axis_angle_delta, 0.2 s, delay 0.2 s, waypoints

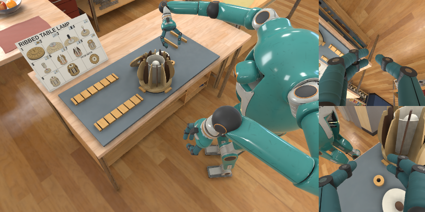R 459 -363 168, -22 84 -49, 97 15 -17, 59, tips 0 -39 145, 12 38 147, -12 37 147. L 432 338 292, 25 -21 -95, 1 98 -21, 12, tips 0 15 145, 12 -14 146, -12 -14 147. Base. Camera 552 666 953, -2 -59 -81, -100 0 2

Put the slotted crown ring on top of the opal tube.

right position: 0.0 0.0 0.0; thumb: 0.0 0.0 0.0; index: 0.0 0.0 0.0; middle: 0.0 0.0 0.0
left position: 0.0 0.0 0.0; rotation: -0.82 -0.01 0.58 0.9; gripper: 1.3; thumb: 0.0 0.0 0.0; index: 0.0 -0.1 0.0; middle: 0.0 0.1 0.0
base: 0.6 -1.5 1.5
